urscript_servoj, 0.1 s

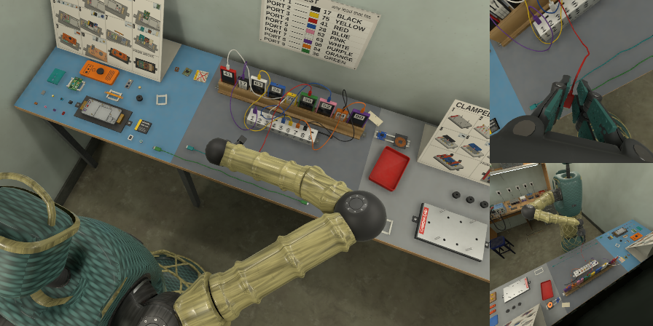R joints 108 35 56 127 62 61 141, 636 -55 972, 38 6 -92, -58 -76 -29, 15. Torso joints 743. Base. Camera 183 -371 2242, 33 19 -93, 51 -86 0
servoj([1.8804, 0.6080, 0.9804, 2.2171, 1.0841, 1.0626, 2.4547])
rq_move(221)
set_torso([0.743])
set_base([0.000, 0.000, 0.0000])

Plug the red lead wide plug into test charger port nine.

servoj([1.9384, 0.7153, 0.9316, 2.3008, 0.9433, 1.0638, 2.4040])
rq_move(255)
set_base([0.000, 0.000, 0.0002])
